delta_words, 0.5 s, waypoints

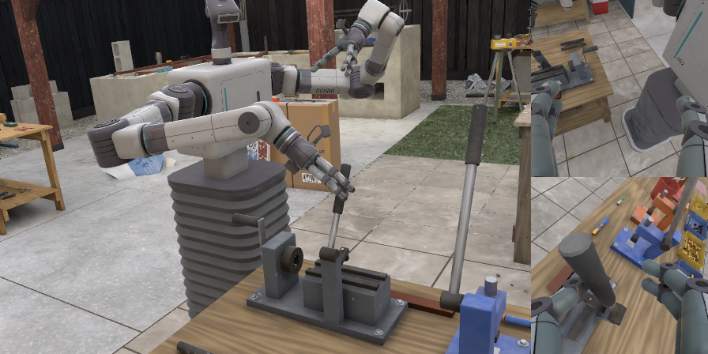R 134 385 1039, 67 67 -32, -6 -38 -92, 53, tips 0 -37 145, 12 33 147, -12 33 147. L 180 189 1580, -66 62 -43, -54 1 84, 126, tips 0 75 145, 12 -74 147, -12 -74 147. Camera 704, -3 31 95, 100 9 0

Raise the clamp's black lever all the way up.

R left 30 up 11 near 46 tipaway 17 cw 8 tipright 9 close 18t500512498i500500500m500500500 L left 1 near 1
